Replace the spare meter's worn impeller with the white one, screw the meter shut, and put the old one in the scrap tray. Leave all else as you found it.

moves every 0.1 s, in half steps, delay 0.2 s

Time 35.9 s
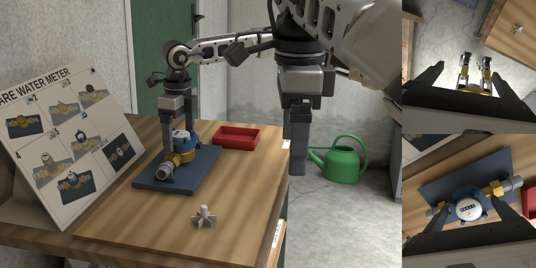C522 R488613517500600500554500584098e558554536 L534569400500600500510500599110e548526331

R500498500500610500500
R500500500500610500500
R500500500500610500500e500490498
R500500500500610500500
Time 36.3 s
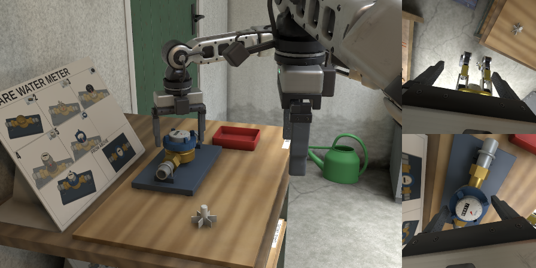C522 R488613517500600500599500517098e558553536 L534569400500600500510500599110e548526331

R500500500500610500500
R500502500500610500500
R500500500500610500500
R500500500500610500500e498488496
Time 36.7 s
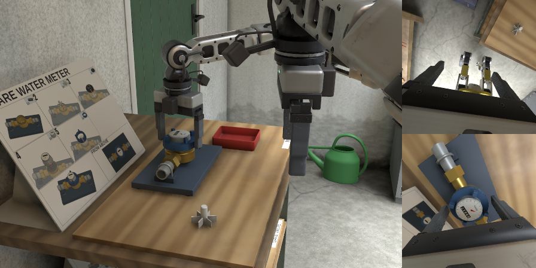C522 R488613517500600500579500438098e558552536 L534569400500600500510500599110e548526331

R500500500500610500500
R500498500500610500500
R500500500500610500500
R500500498500610500500
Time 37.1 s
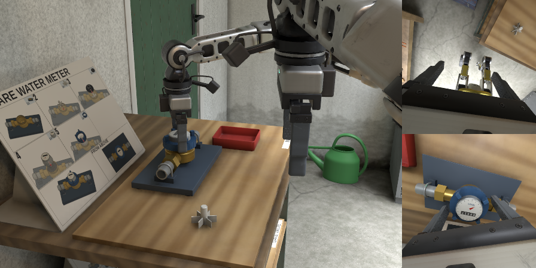C522 R488613517500600500507500400098e558550536 L534569400500600500510500599110e548526331

R500500498500610500500
R500500500500610500500e496486494
R500500502500584500500
R500498500500540500500
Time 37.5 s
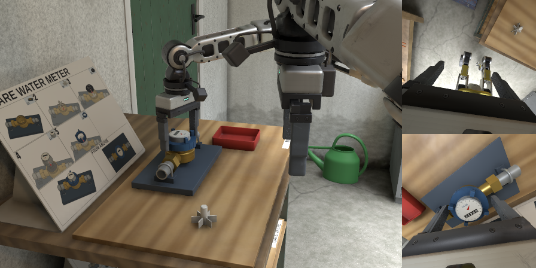C522 R488613517500600500430500428098e558549535 L534569400500600500510500599110e548526331

R500500500
hold
R500500500500500500460
R500500500500500500460
